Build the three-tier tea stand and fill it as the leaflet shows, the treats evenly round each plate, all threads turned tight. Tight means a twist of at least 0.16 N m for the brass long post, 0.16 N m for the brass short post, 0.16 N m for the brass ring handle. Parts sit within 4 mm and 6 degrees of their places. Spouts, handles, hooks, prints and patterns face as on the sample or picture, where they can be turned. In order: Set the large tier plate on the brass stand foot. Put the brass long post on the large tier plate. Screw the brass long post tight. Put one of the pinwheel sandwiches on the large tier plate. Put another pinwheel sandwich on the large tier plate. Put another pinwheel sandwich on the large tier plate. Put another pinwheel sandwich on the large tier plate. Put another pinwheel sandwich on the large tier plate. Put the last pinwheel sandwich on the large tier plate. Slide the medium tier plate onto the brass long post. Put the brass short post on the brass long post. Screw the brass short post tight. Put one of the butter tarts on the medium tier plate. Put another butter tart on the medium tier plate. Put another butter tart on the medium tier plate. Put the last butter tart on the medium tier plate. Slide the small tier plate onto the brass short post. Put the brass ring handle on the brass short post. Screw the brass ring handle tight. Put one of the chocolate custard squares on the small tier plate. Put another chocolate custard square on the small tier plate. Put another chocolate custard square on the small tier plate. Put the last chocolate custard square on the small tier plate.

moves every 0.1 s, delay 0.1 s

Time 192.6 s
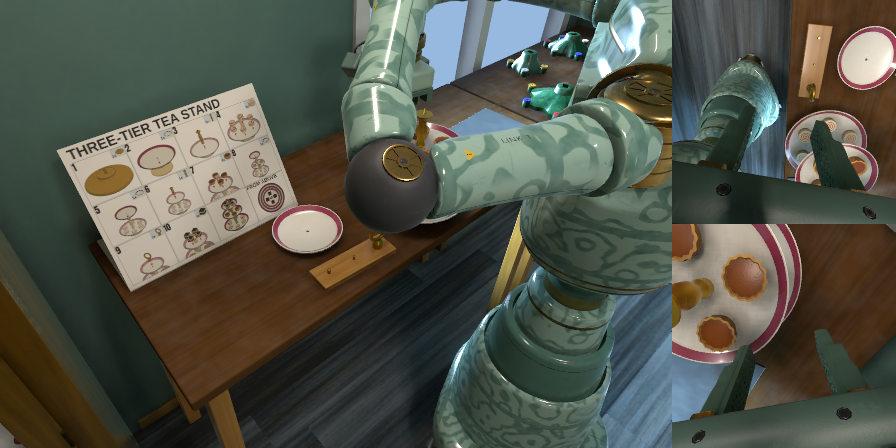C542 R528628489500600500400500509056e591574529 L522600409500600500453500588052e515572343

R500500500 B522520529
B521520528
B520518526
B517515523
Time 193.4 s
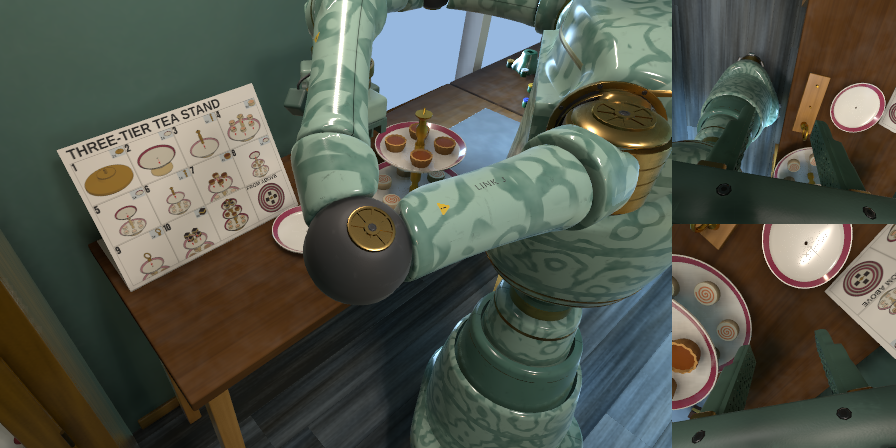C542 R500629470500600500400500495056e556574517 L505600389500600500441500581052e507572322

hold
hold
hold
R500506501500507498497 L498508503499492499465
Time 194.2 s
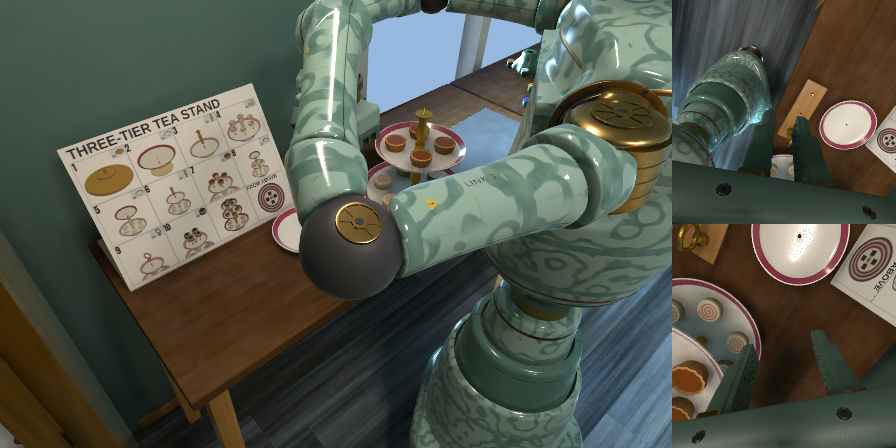C542 R500635471506600498403506522050e555576516 L503608393504600497422505562017e505574325

R497527501497532493500 L491535517498468495500
R497527501496532494497 L491535517498467495500
R496527501496532494500 L491535518499467495500
R496527501495532495497 L490536518500467495500
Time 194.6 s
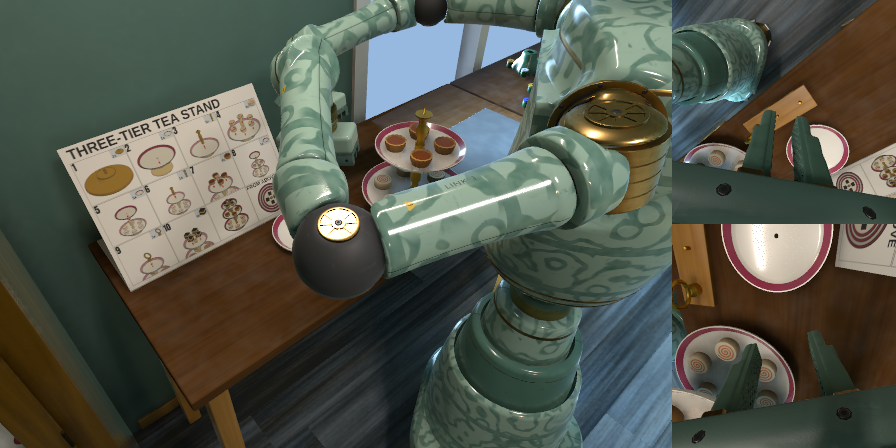C542 R498647471514598488425518564044e553581513 L499624401515599497403515517017e503582331

R495527500494532496500 L490536518501467495500
R494527500494531497497 L490535519501467495500
R494527500493531497500 L490535520502467495500
R494526501493532498497 L490535520503467495500
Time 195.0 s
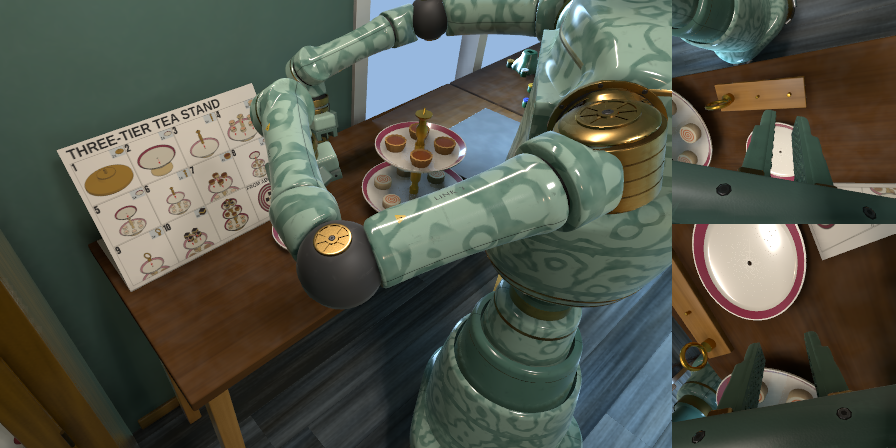C542 R495659472511596473465529589038e554589513 L495639409523597506408523470017e503591335

R493526501493532499500 L489535520504467496500
R493526500493529500497 L489535520505467496500
R494525499493526501500 L488534520505467497500
R495523496496517501497e505512500 L487534520505467498500
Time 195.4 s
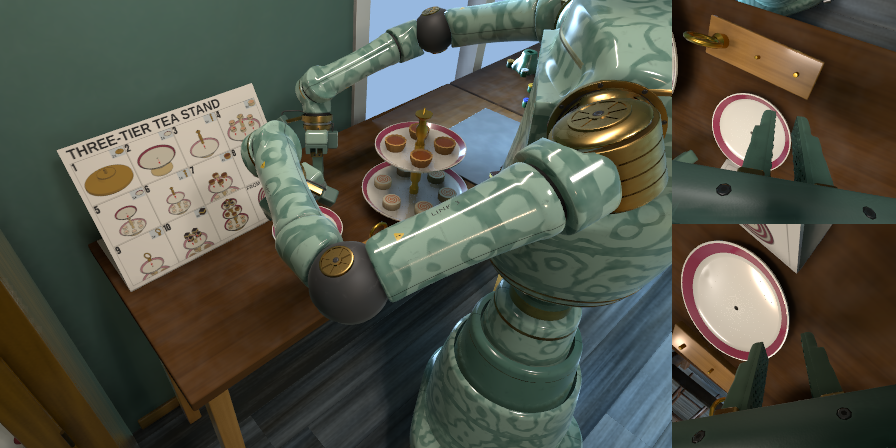C542 R492671472498592460507540592032e559597515 L490655418523595523435532432017e505601338

R497520493498507501500e500509494 L487534520506467498500
R499512494500502501497 L487533518506470499500
L489532517505474499500
R501500500500500500497 L494527515504483500500
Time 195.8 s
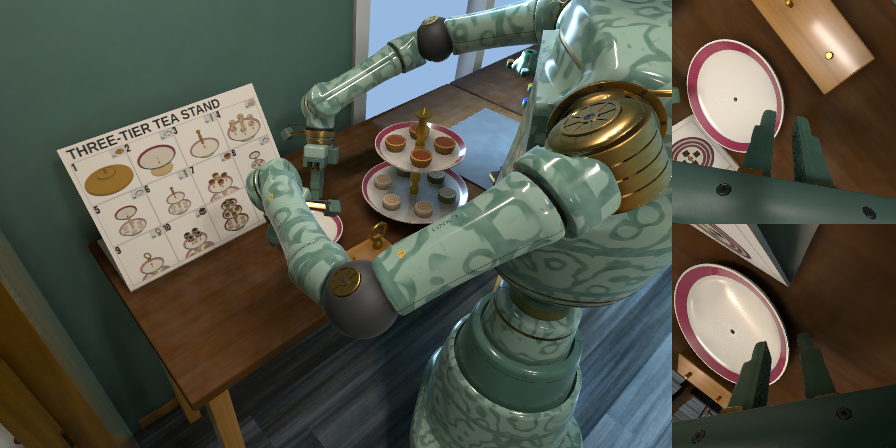C542 R491678470492591459518542589026e559602514 L484670426513592538472540413017e509611340

L498521511502492501500
R500499499500500500497 L500511506501497501500
L500504502
R501499500500499500497
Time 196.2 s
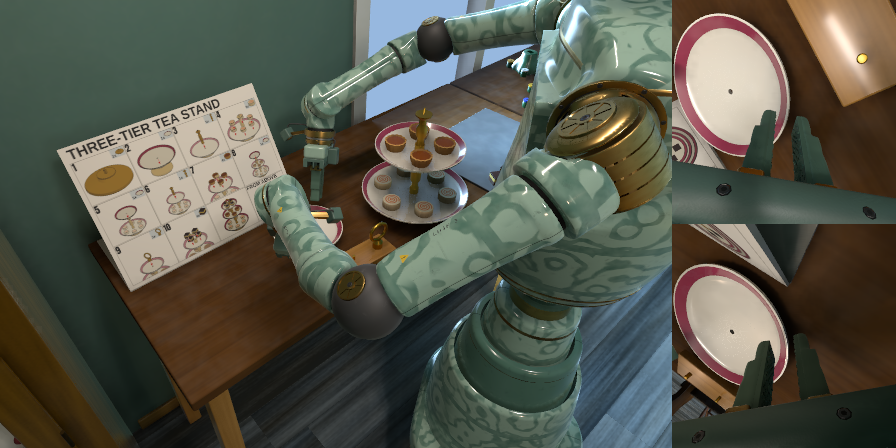C542 R491678470492591459518542589020e559602514 L483677430508591541483542411017e512617343

hold
hold
R498506496 L499503503
R496512493 L497507506
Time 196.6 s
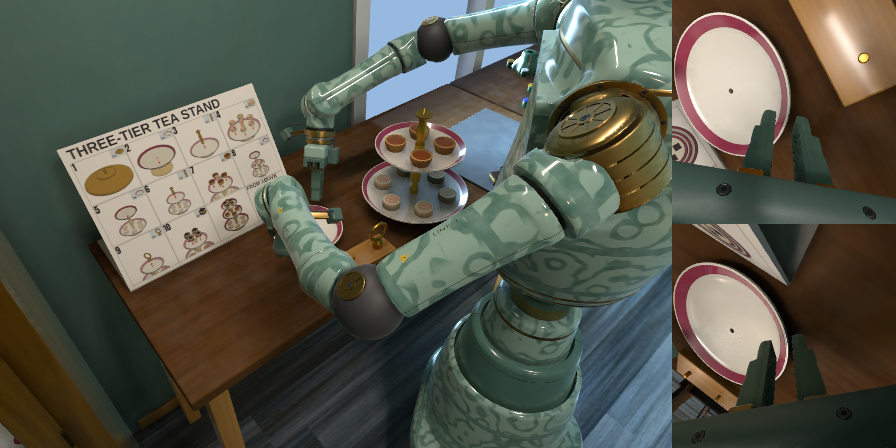C542 R491678470492591459517542589017e559602514 L483678430508591541483542411017e512617343

R497514492 L498509507
R498512493 L500510505
R500508496 L502510504
L502509504
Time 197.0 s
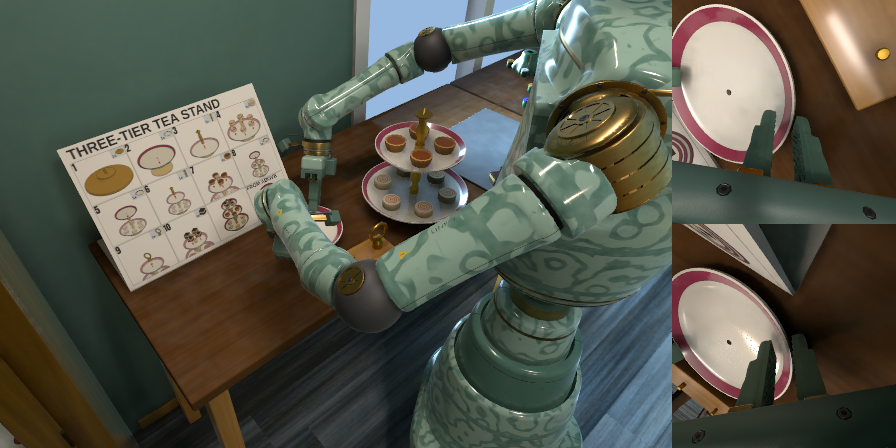C542 R489684467493591458517542589017e558605508 L483682433508591541483542411017e512618347

L501505503
L500502502
hold
hold
R500500500500500501483 L500500500500500500483
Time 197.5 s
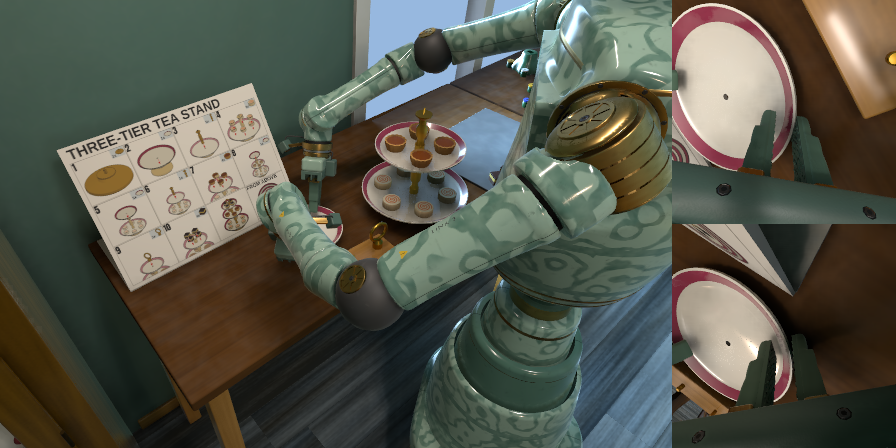C542 R489684467492591458517542589017e558606508 L483684434508591541483542411017e513620349

hold
R500500498500500500500
hold
hold
